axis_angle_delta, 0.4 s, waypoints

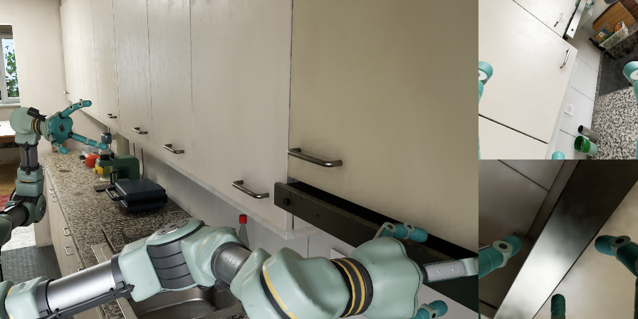R 614 -602 1494, 99 0 -10, 10 0 99, 88, tips 0 -52 147, 45 26 147, -45 26 147. L 336 322 1549, 57 -82 -7, -76 -50 -41, 142, tips 0 82 147, 71 -41 147, -71 -41 147. Camera 154 -924 1747, 46 86 -22, 88 -47 0

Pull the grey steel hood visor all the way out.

right position: 0.5 0.0 0.0; rotation: -0.11 -0.07 -0.99 0.2; gripper: 8.8; thumb: 0.0 -0.1 0.0; index: 0.1 0.0 0.0; middle: -0.1 0.0 0.0
left position: 0.0 0.0 0.0; rotation: 0.49 -0.86 0.10 0.1
